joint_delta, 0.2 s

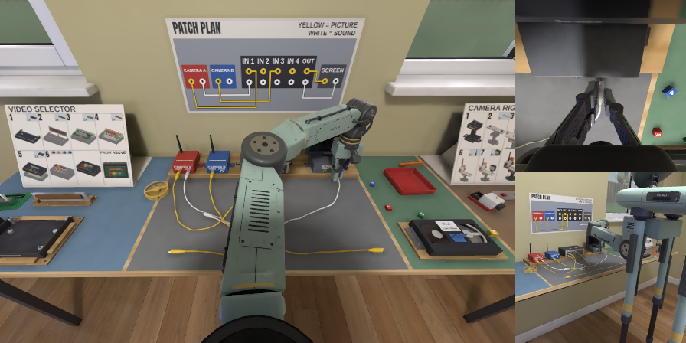R joints -4 99 94 63 -100 -90 -59, 804 -302 50, 1 -1 -100, 1 -100 1, 11. Torso joints 574. Base. Head 0 41. Camera 240 0 552, 76 0 -66, 0 -100 0

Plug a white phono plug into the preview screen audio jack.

R501500501497503502501489 B500500500
